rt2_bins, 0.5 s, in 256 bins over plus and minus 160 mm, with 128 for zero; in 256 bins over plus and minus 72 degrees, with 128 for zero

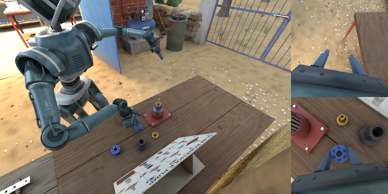R 467 -190 34, 40 4 -92, 10 -100 0, 49. L 533 441 196, 47 20 -86, 40 -91 1, 64. Base. Camera 603 -638 725, -14 71 -69, 98 18 -1

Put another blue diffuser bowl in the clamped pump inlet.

0 138 145 204 128 128 138 165 128 128 128 128 128 128 107 128 128 128
